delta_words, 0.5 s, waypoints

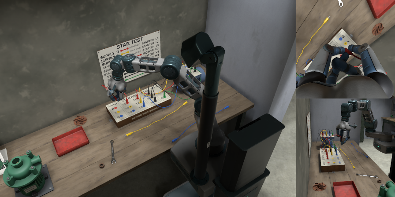R -254 1006 1142, -17 98 8, -51 -16 84, 0, tips 0 -16 158, 23 0 161, 0 -24 98, 1 0 146. Base. Camera 2006, -4 67 74, 100 7 0

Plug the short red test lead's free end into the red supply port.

R left 30 down 10 away 90 tipaway 2 cw 12 tipleft 10t500500500i482500492m500500500r507500495 B500500500
